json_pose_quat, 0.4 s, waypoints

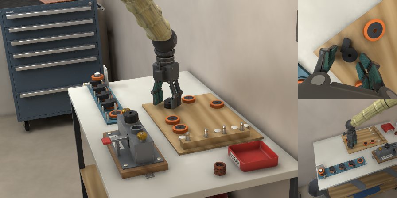R 844 -61 33, 0 0 -100, 60 -80 0, 66. Camera 311 -1546 686, 28 88 -38, 95 -32 -6
{"arm": {"position": [0.844, -0.061, 0.033], "rotation": [0.001, 0.948, 0.317, -0.002], "gripper": 0.066}}

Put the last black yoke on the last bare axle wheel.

{"arm": {"position": [0.844, -0.061, 0.030], "rotation": [-0.001, 0.948, 0.317, -0.003]}}
